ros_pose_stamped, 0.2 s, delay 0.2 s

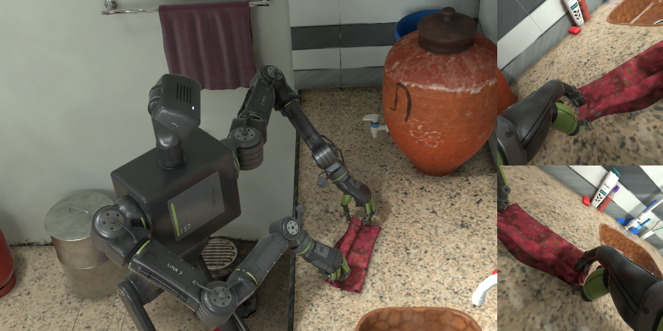R 318 265 885, 0 12 -99, 84 54 7, 30, tips 15 25 124, 24 70 125, 7 70 125, -10 40 66, -21 39 59. L 216 474 889, 6 -13 -99, -87 -50 1, 31, tips 15 -24 124, 24 -70 126, 6 -70 125, -10 -40 66, -22 -39 59. Camera 1301 -689 2413, -63 46 -63, 65 76 -10
right_pose: {position: {x: 0.3178, y: 0.2651, z: 0.8850}, orientation: {x: -0.475, y: -0.878, z: -0.052, w: 0.026}}
right_gripper: {position: 0.0300}
right_thumb: {thumb_x: 0.0149, thumb_y: 0.0246, thumb_z: 0.1240}
right_index: {index_x: 0.0240, index_y: 0.0695, index_z: 0.1255}
right_middle: {middle_x: 0.0065, middle_y: 0.0696, middle_z: 0.1253}
right_ring: {ring_x: -0.0100, ring_y: 0.0401, ring_z: 0.0661}
right_little: {little_x: -0.0212, little_y: 0.0393, little_z: 0.0593}
left_pose: {position: {x: 0.2160, y: 0.4744, z: 0.8887}, orientation: {x: 0.863, y: -0.500, z: 0.061, w: 0.040}}
left_gripper: {position: 0.0308}
left_thumb: {thumb_x: 0.0151, thumb_y: -0.0240, thumb_z: 0.1244}
left_index: {index_x: 0.0241, index_y: -0.0698, index_z: 0.1259}
left_middle: {middle_x: 0.0063, middle_y: -0.0697, middle_z: 0.1255}
left_ring: {ring_x: -0.0097, ring_y: -0.0401, ring_z: 0.0659}
left_little: {little_x: -0.0217, little_y: -0.0393, little_z: 0.0592}

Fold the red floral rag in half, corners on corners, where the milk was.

right_pose: {position: {x: 0.3188, y: 0.2646, z: 0.9010}, orientation: {x: -0.475, y: -0.878, z: -0.052, w: 0.026}}
right_gripper: {position: 0.0306}
right_thumb: {thumb_x: 0.0149, thumb_y: 0.0243, thumb_z: 0.1240}
right_index: {index_x: 0.0237, index_y: 0.0701, index_z: 0.1254}
right_middle: {middle_x: 0.0058, middle_y: 0.0702, middle_z: 0.1254}
right_ring: {ring_x: -0.0100, ring_y: 0.0398, ring_z: 0.0662}
right_little: {little_x: -0.0208, little_y: 0.0394, little_z: 0.0595}
left_pose: {position: {x: 0.2168, y: 0.4753, z: 0.9035}, orientation: {x: 0.863, y: -0.500, z: 0.061, w: 0.040}}
left_gripper: {position: 0.0310}
left_thumb: {thumb_x: 0.0149, thumb_y: -0.0241, thumb_z: 0.1246}
left_index: {index_x: 0.0242, index_y: -0.0700, index_z: 0.1258}
left_middle: {middle_x: 0.0063, middle_y: -0.0695, middle_z: 0.1255}
left_ring: {ring_x: -0.0097, ring_y: -0.0400, ring_z: 0.0658}
left_little: {little_x: -0.0216, little_y: -0.0393, little_z: 0.0593}
